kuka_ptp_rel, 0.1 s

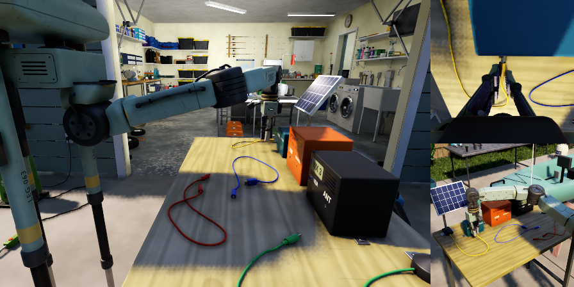R joints 2 105 -92 70 -76 93 -112, 744 341 860, 0 1 -100, 0 -100 -1, 11. Torso joints 567. Base. Camera 575 -605 1118, -4 95 -29, 100 5 1

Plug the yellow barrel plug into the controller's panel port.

PTP_REL {A1 -0.25, A2 -0.06, A3 -0.08, A4 -0.76, A5 -0.08, A6 0.09, A7 -0.50}
GRIP(0.0)
